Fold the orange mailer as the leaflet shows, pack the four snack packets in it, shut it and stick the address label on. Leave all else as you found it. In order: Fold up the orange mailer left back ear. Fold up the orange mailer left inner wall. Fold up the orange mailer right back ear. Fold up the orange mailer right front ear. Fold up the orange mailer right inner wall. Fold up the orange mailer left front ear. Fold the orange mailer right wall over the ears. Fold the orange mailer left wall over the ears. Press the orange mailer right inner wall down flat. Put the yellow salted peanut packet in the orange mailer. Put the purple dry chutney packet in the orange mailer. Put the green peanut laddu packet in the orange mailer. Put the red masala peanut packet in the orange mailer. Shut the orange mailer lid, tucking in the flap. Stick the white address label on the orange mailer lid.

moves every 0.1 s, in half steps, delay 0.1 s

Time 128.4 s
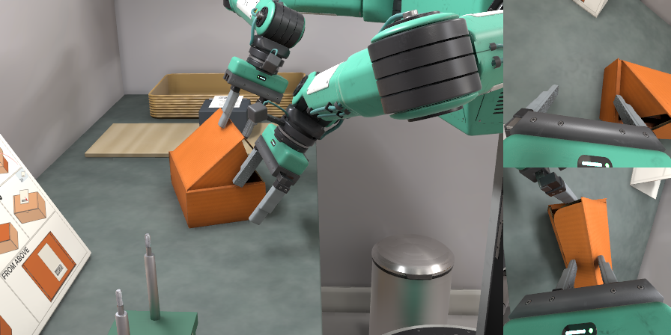C521 R486593544455589488414454478042e495537642 L493611500442581499476484596109e545535416

R479526496498500510500
R487528499496500515500
R498532501494500518500
R506534504497500512500
R510530504498500505500
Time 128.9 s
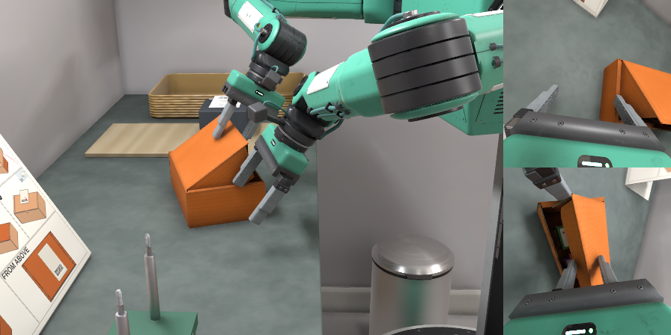C521 R484600544445583486420444479043e494542641 L493611500442581499476484596109e545535416

R524522509e501510497
R543512514
R548514515
R537526510
R520534507
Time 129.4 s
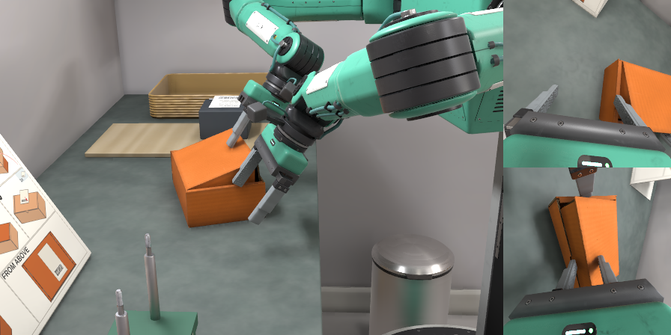C521 R491605546444582485421442480042e494545641 L493611500442581499476484596109e544534416

R510538504
R505534502
R503524501
R503514501
hold
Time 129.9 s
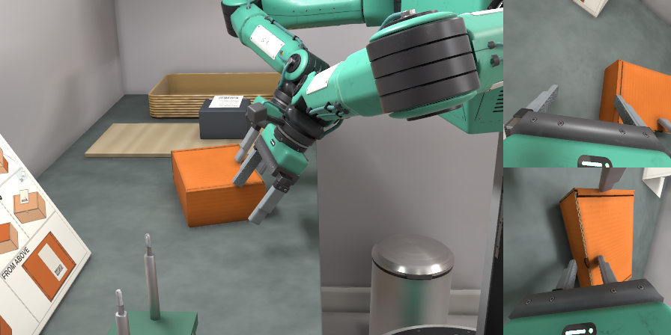C521 R493613546444582485421442480042e495550640 L493611500442581499476484596109e544534416

hold
R500452504e499464507 L507484495497500497460
R499404513500502496500 L509462492496502495460
R494386542494512485500 L505444496502504488460
R490408574487524471500 L498442505510508478460
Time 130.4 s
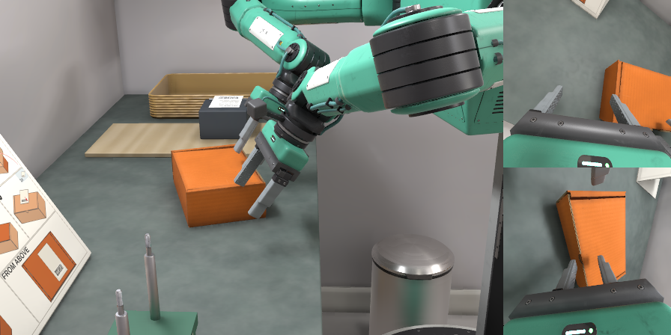C521 R493604547445582486420443480042e495544642 L493607499443582499476485596082e546532415

R482442601484532461500 L486448519517510469460
R478470616483534460500 L477456527522512465460
R476486623483534460500 L471464534523512462476
R477488625482534462500 L468470537525512461500
R478488622482532462500 L469474539525514461500
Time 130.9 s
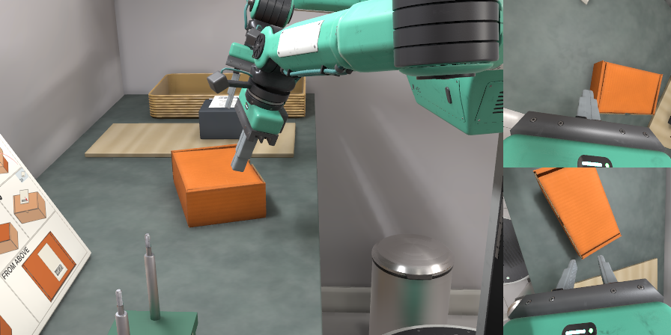C521 R489590573469594484405471510042e512539675 L489595504468593516479476595000e548524414

R478490622484532461500 L469476539525514461500
R478490622483534460500e590496574 L468478542525514461500e472518521
R478490622483534460500e582496561 L469478539524512464500e453534542
R477486620484532461500e572502546 L475480533518510471500e456534540
R478488622485532461500e561504535 L484486524515508478500e468528531
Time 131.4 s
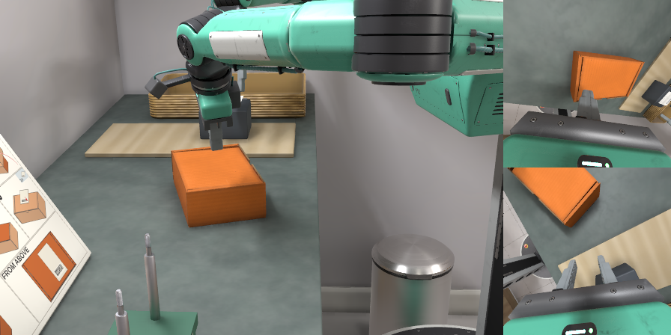C521 R483587609499596471411513543042e542540700 L479587516507591540480462590000e536530425

R478492622484534461500e548504525 L494494511508504488500e484512518
R479494620484534461500 Le494504507
R479502620483532460500
R477512620483532460500
R477526619485532461500
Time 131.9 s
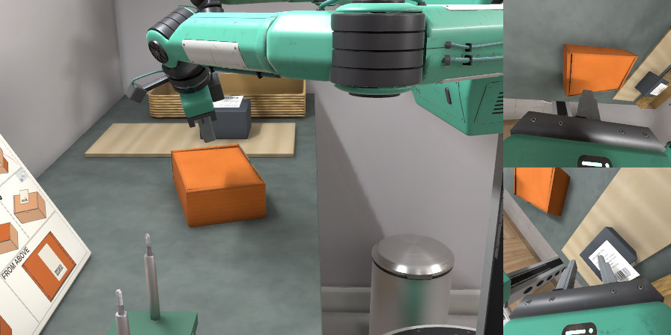C521 R478587642521585452438550560042e552542705 L478586519515589544479459589000e535532427

R479536613486532462500
R485534591487526469500
R490526563491520478500
R495512530497510488500
R499504509
